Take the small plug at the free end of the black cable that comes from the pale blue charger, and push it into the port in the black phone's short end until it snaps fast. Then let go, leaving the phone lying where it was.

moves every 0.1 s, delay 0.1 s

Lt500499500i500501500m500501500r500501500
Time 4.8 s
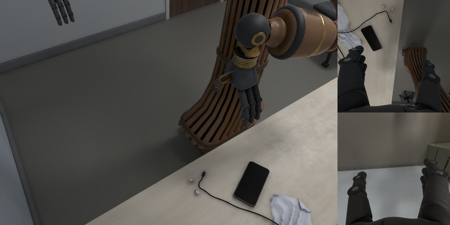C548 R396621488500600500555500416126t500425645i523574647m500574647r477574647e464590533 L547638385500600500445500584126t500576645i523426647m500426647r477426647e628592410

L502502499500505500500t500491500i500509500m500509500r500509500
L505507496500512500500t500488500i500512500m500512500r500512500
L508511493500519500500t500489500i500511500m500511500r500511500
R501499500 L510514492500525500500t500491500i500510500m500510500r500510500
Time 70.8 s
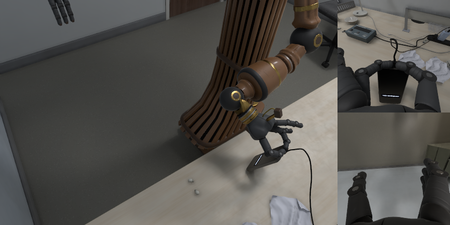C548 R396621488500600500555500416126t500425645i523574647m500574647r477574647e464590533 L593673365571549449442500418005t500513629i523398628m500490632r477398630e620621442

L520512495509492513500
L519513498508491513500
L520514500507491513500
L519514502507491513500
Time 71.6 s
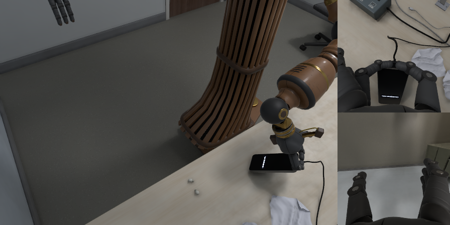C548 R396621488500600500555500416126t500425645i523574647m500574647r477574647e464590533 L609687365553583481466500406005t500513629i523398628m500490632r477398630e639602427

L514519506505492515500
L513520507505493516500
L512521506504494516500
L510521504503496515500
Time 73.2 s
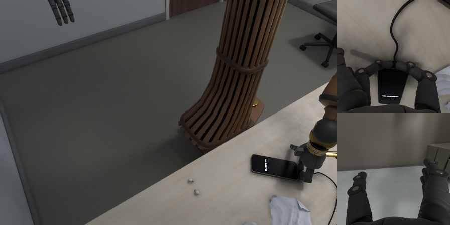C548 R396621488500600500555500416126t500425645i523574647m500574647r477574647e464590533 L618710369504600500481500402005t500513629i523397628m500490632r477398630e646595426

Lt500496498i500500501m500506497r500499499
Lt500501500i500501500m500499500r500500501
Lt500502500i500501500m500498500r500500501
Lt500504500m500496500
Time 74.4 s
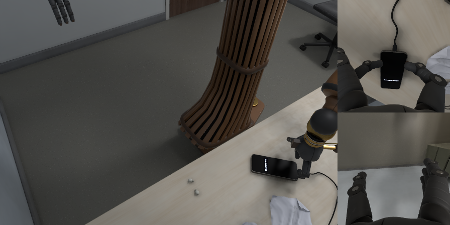C548 R396621488500600500555500416126t500425645i523574647m500574647r477574647e464590533 L607699371501600500479500402046t500533629i523398629m500469631r477398629e649587422

L473491505501501502500
L485496503t500499500
hold
hold
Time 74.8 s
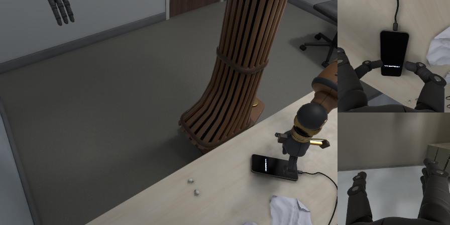C548 R396621488500600500555500416126t500425645i523574647m500574647r477574647e464590533 L600697372500600500479500402046t500532629i523398629m500469631r477398629e648588422

hold
hold
L500499500
Lt500502502i500501501m500499502r500501501
Lt500510510i500508506m500490510r500508506
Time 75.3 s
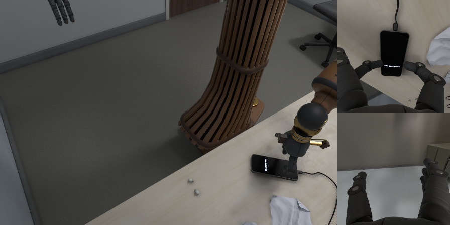C548 R396621488500600500555500416126t500425645i523574647m500574647r477574647e464590533 L600697372500600501479500402046t500532630i523398629m500469631r477398630e648588422

Lt500525516i500516512m500474516r500518512
Lt500537513i500521513m500468513r500524514
Lt500529507i500521511m500473506r500520511
Lt500520501
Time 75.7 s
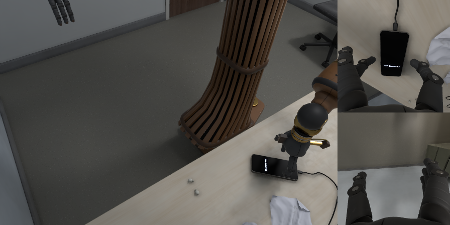C548 R396621488500600500555500416126t500425645i523574647m500574647r477574647e464590533 L600697372500600501479500402103t500561646i523415642m500439647r477417642e648588422

Lt500510499m500491500
Lt500505499
Lm500497500
L501503501t500492500i500510501m500509500r500509501
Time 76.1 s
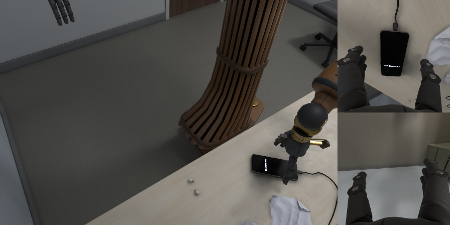C548 R396621488500600500555500416126t500425645i523574647m500574647r477574647e464590533 L600697372500600501479500402126t500575645i523425646m500426647r477426646e648588422

L501509502499501500500t500488500i500513501m500512500r500512500
L501514502i500512500m500510499r500511499
L502517502499501499500t500492499i500510499m500509499r500510499
L501516501t500493499i500503499m500503499r500504499
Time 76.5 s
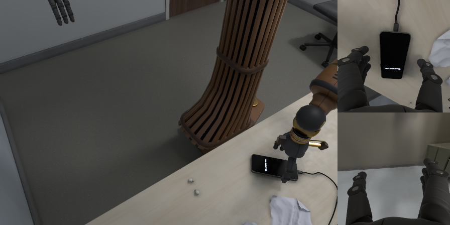C548 R396621488500600500555500416126t500425645i523574647m500574647r477574647e464590533 L600702373500600500478500403107t500564646i523439647m500439647r477438647e646594425

L501512500t500494500i500504500m500504500r500505500
L501508500t500502500
L500506501t500494502i500508501m500508501r500508501
L500504501t500498499i500502500m500502500r500501500
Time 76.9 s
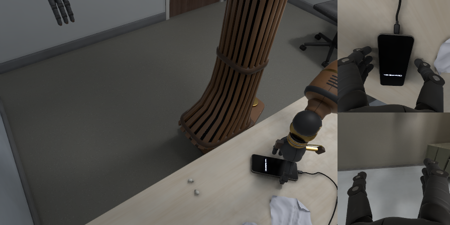C548 R396621488500600500555500416126t500425645i523574647m500574647r477574647e464590533 L600707373500600499477500403099t500560646i523444647m500444647r477444646e644598428

L500501500t500494500i500503500m500503500r500503500
Lt500487500i500506500m500507500r500506500
Lt500500499i500498500m500499500r500499500
Lt500503499m500497500r500497500
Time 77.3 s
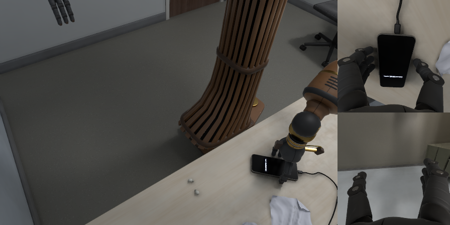C548 R396621488500600500555500416126t500425645i523574647m500574647r477574647e464590533 L600707373500600500477500403085t500552646i523449647m500449647r477449647e644599428

Lt500498499i500507500m500507500r500507500
Lt500490500i500511500m500511500r500512500
Lt500488500m500511500
Lt500498500i500499500m500499500r500499500
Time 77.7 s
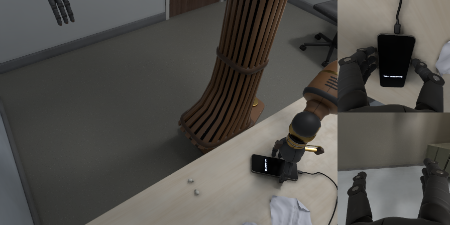C548 R396621488500600500555500416126t500425645i523574647m500574647r477574647e464590533 L600707373501600500477500403077t500549645i523455647m500454647r477455647e644599428

Lt500495500i500501500m500500499r500501500
Lt500487499i500504500m500504500r500504500
L500501500t500483499i500508500m500507500r500508500
Lt500485499m500507500
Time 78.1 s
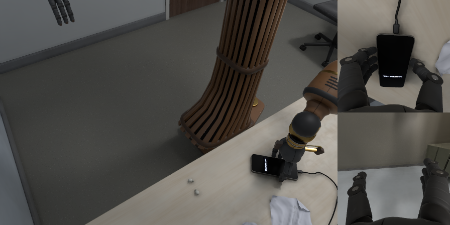C548 R396621488500600500555500416126t500425645i523574647m500574647r477574647e464590533 L600707373501600500477500403074t500546645i523454647m500454647r477454647e644599428

Lt500483498i500513499m500512499r500513499
hold
Lt500482498
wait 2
L500494499
L499486499500499500500
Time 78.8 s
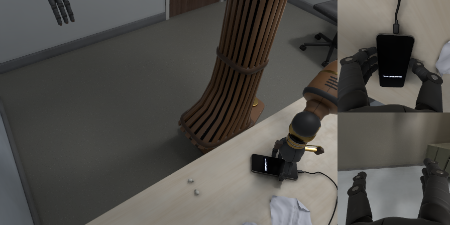C548 R396621488500600500555500416126t500425645i523574647m500574647r477574647e464590533 L600707373501600499477500403073t500546645i523455647m500455646r477456646e644598427

L495477498500494500500
L491472497500487501500
L489475497500483501500
L489482497501482500500
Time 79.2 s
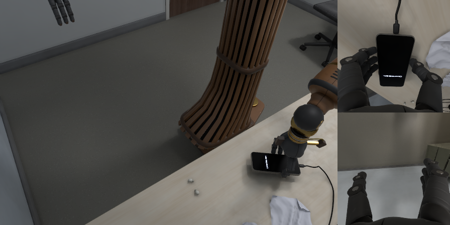C548 R396621488500600500555500416126t500425645i523574647m500574647r477574647e464590533 L597696372500600499494499400073t500546645i523455647m500456646r477456646e647589422

L489487496501482500500
L489490495500482500500
L489492495500482501500
L489493496500481501500
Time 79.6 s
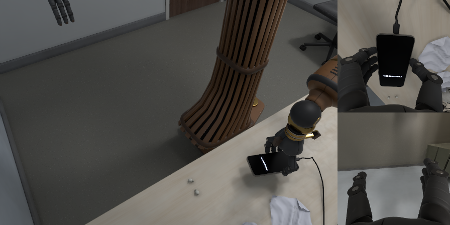C548 R396621488500600500555500416126t500425645i523574647m500574647r477574647e464590533 L592692370500600500525500403073t500546645i523455647m500456646r477456646e646589420

L489495496500481500500
L488497496500482500500
L488498495500482500500
L488499495500482501500
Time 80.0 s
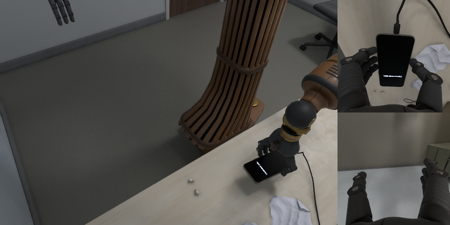C548 R396621488500600500555500416126t500425645i523574647m500574647r477574647e464590533 L587691368500600500549500413073t500546645i523455647m500456646r477456646e642593420

L488501495500482501500
L488502495500481500500
L486505495499481500500
L486509494499482500500
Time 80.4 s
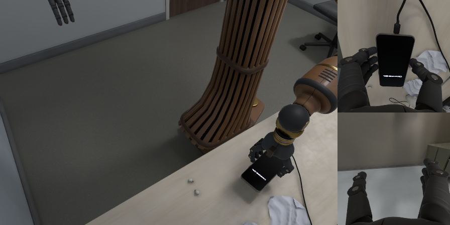C548 R396621488500600500555500416126t500425645i523574647m500574647r477574647e464590533 L581693365500600500574500433073t500546645i523455647m500456646r477456646e637599421

L485515494500484500500
L486520494500487500500
L489521496499493500500
L493519498
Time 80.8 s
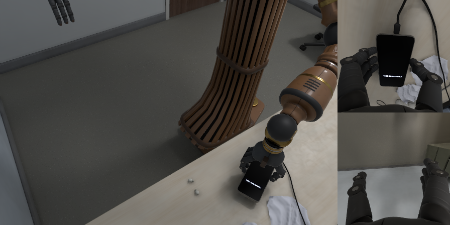C548 R396621488500600500555500416126t500425645i523574647m500574647r477574647e464590533 L575701363500600500584500445073t500546645i523455647m500456646r477456646e625608424

L497515500
L500511500
L501506500
hold
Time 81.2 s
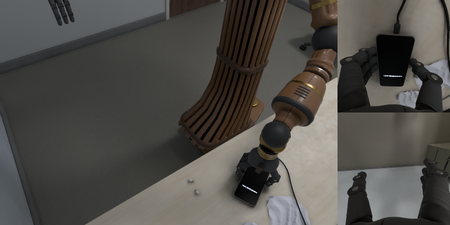C548 R396621488500600500555500416126t500425645i523574647m500574647r477574647e464590533 L575706363500600500584500445073t500546645i523455647m500456646r477456646e621611425

hold
L500500501
hold
L500501500
L500501500
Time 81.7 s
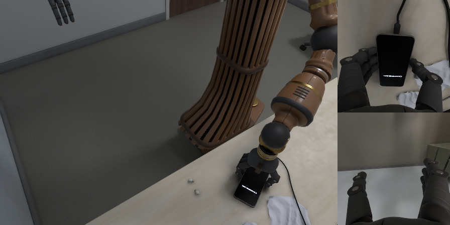C548 R396621488500600500555500416126t500425645i523574647m500574647r477574647e464590533 L575707363500600499584500445073t500546645i523455647m500456646r477456646e621612425

hold
hold
hold
hold
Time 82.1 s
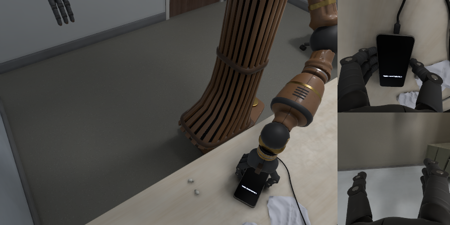C548 R396621488500600500555500416126t500425645i523574647m500574647r477574647e464590533 L575707363500600499584500445073t500546645i523456647m500456646r477456646e620612425

L501501501
hold
hold
L500499500
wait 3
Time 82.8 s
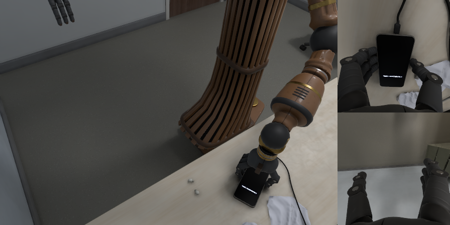C548 R396621488500600500555500416126t500425645i523574647m500574647r477574647e464590533 L575707363500600499584500445073t500546645i523456647m500456646r477456646e620612425

L500500500t500489499i500506500m500506500r500507500
Lt500498500i500501500m500501500r500501500
Lt500501500i500499500m500499500r500499500
Lt500502500i500497500m500497500r500497500
Lt500503500i500496500m500496500r500496500
Lt500506500i500493500m500494500r500494500
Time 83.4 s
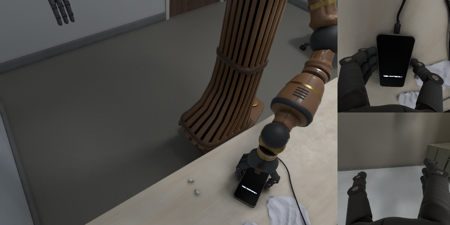C548 R396621488500600500555500416126t500425645i523574647m500574647r477574647e464590533 L575707363500600499584500445078t500549645i523453647m500453646r477453647e620612425

Lt500512500i500486500m500489500r500489500
Lt500510500i500486499
Li500488499
Li500498500
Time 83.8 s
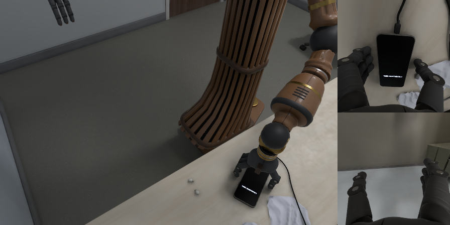C548 R396621488500600500555500416126t500425645i523574647m500574647r477574647e464590533 L575707363500600499584500445099t500559645i523438646m500443646r477443647e620612425

Lt500501500i500503500
hold
hold
hold
L500496501
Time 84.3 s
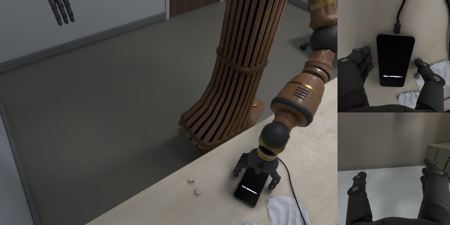C548 R396621488500600500555500416126t500425645i523574647m500574647r477574647e464590533 L575707363500600499584500445100t500560645i523441646m500442646r477443647e620612425

L500488501
L501479501
L501470501
L500463503
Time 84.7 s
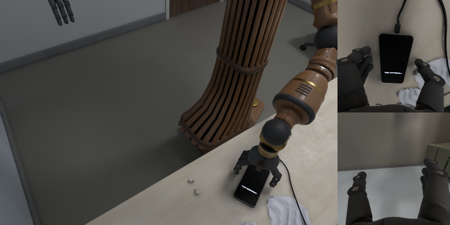C548 R396621488500600500555500416126t500425645i523574647m500574647r477574647e464590533 L575699363500600499584500445100t500560645i523441646m500442646r477443647e627607424

L498457507
L497454511
L497453512
L497456512
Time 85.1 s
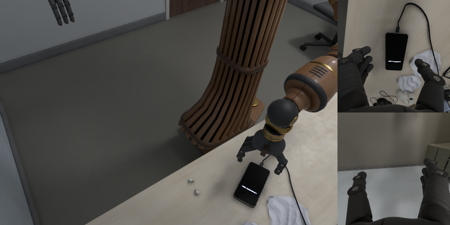C548 R396621488500600500555500416126t500425645i523574647m500574647r477574647e464590533 L574679367500600499584499445100t500560645i523441646m500442646r477443647e638593417

L497464510
L498475507
L499487503
hold
